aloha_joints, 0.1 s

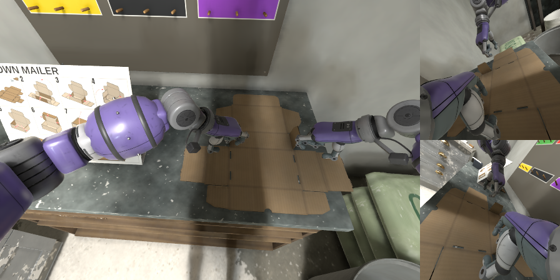R joints 31 60 -15 96 93 -64 -59, 433 -311 81, 3 5 -100, 45 89 6, 31, tips 16 15 107, 16 78 107, 6 43 74, -10 40 66. L joints 75 26 -74 96 63 -51 -11, 457 -62 81, 3 -6 -100, -28 96 -6, 30, tips 16 -16 107, 16 -79 107, 6 -44 75, -10 -40 66. Torso joints 461. Base. Head -2 54. Camera 145 -2 558, 58 -2 -81, -3 -100 0
[1.313, 0.454, -1.291, 1.681, 1.108, -0.895, -0.187, 0.32, 0.016, -0.016, 0.107, 0.016, -0.079, 0.107, 0.006, -0.044, 0.075, -0.010, -0.040, 0.066, 0.536, 1.044, -0.256, 1.677, 1.627, -1.122, -1.029, 0.32, 0.016, 0.015, 0.107, 0.016, 0.078, 0.107, 0.006, 0.043, 0.074, -0.010, 0.040, 0.066, 0.461, 0.000, 0.000, 0.000, -0.029, 0.947]

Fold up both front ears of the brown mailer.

[1.254, 0.559, -1.323, 1.815, 1.127, -0.878, -0.264, 0.32, 0.016, -0.016, 0.107, 0.016, -0.079, 0.107, 0.006, -0.044, 0.075, -0.010, -0.040, 0.066, 0.322, 1.137, -0.178, 1.728, 1.752, -1.072, -1.200, 0.32, 0.016, 0.015, 0.107, 0.016, 0.078, 0.107, 0.006, 0.043, 0.075, -0.010, 0.040, 0.066, 0.461, 0.000, 0.000, 0.000, -0.029, 0.946]
